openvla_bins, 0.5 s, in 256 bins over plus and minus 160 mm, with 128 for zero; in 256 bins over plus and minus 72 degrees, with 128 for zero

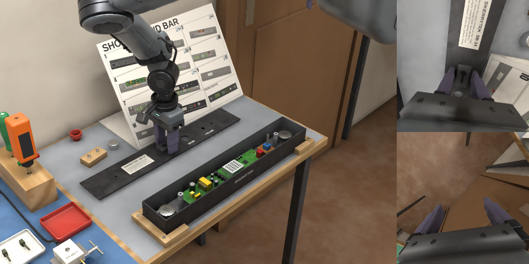R 406 -412 1601, 0 81 58, -100 5 -8, 94. L -86 33 1350, 0 81 58, -69 -42 59, 39. Base. Camera 835, 0 -81 -58

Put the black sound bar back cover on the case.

128 128 128 128 128 128 255 128 128 128 129 128 128 1 128 128 128
